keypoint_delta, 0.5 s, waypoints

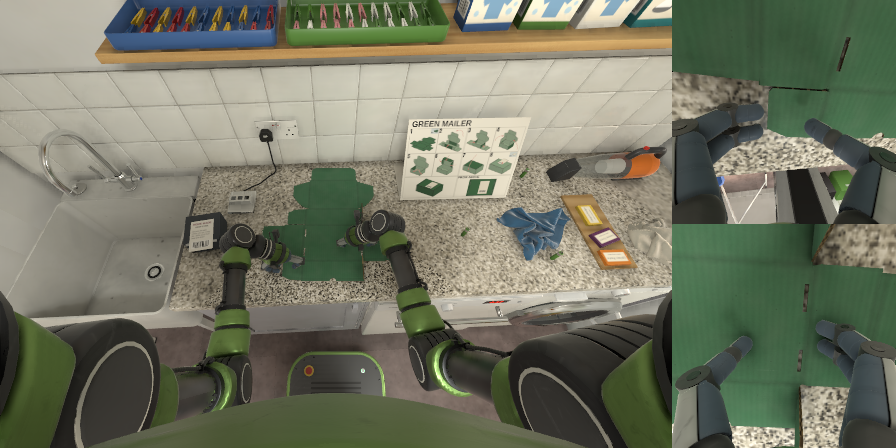R 70 874 429, -1 96 27, 99 -3 15, 71, tips 0 -45 145, 12 43 146, -12 45 146. L -166 877 337, 14 99 1, 99 -14 1, 40, tips 0 29 130, 12 -28 131, -12 -28 130. Base. Head 0 60. Camera 895, 0 87 50, 100 0 0

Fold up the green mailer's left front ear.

R500516496508502498499500496t500501501i500500500m500497501 L512514503505500500496501501t500500500i500500500m500500500 B500500500
